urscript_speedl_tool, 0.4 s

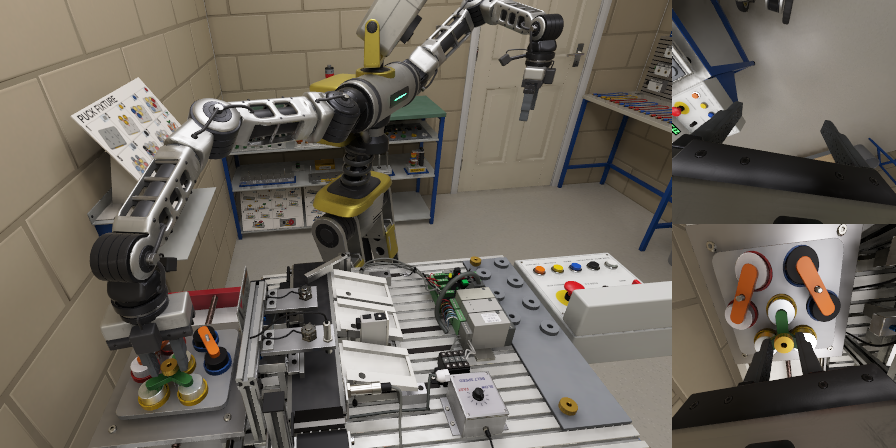R -282 494 395, 0 100 0, 98 0 22, 32. L 527 323 1086, 0 100 0, 52 0 85, 110. Base. Camera 1485, -2 53 85, 100 4 0

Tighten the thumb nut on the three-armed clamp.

speedl(in_tool([0.000, 0.000, 0.000, 0.00, 0.00, -0.51]), a=5) # right
rq_move(180) # right
speedl(in_tool([0.000, 0.000, 0.000, 0.00, 0.00, 0.00]), a=5) # left
rq_move(0) # left
set_base([0.000, 0.000, 0.000])
